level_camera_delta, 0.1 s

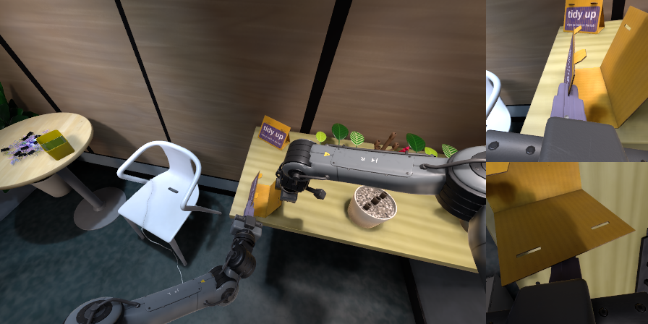R 159 622 399, 11 93 36, 21 -38 90, 0. L 26 667 370, 15 19 97, 93 29 -20, 0. Base. Camera 720, 0 75 66, 100 0 0

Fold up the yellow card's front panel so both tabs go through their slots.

R467507507500500500500 L504502498502500509501 B500500500
